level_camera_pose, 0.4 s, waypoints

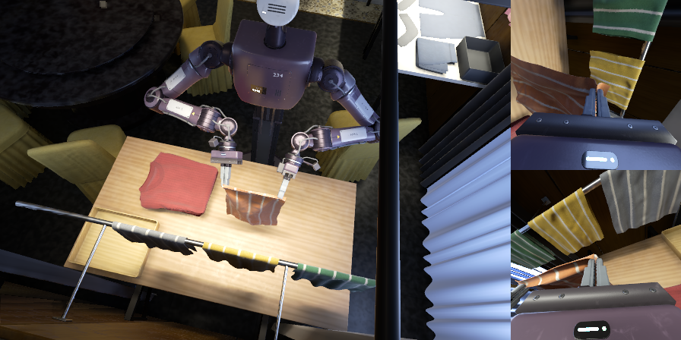R -70 1014 455, -4 47 -88, -90 36 23, 3. L 136 1015 411, -32 47 -82, -10 -88 -46, 2. Base. Camera 2265, 4 89 45, 100 -4 0
R483754364496547412410536523003 L534754353468547418490412454002 B500500500

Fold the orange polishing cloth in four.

R482754364496547412410536524006 L534754353468546417490412454000
